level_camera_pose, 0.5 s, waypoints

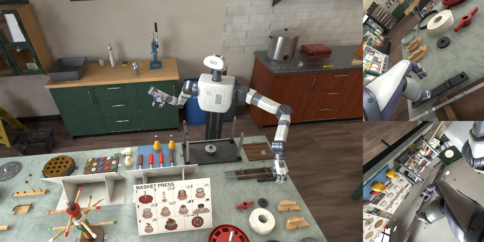R -232 1038 1528, -22 0 -98, 97 2 -22, 36, tips 15 21 124, 24 72 125, 6 72 125, -10 40 66, -21 39 59. L 597 1223 912, 0 100 -1, -8 1 100, 38, tips 15 -20 124, 24 -73 125, 7 -74 125, -10 -40 66, -21 -39 59. Base. Camera 1274, -2 62 78, 100 3 0
R442759632478500402597502478036t500500500i500500500m500500500r500500500l500500500 L649806478500600499492501600038t500500500i500500500m500500500r500500500l500500500 B500500500

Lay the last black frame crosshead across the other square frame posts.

Rm500501500 L649814478500600499491501600064t500513500i500487500m499488500
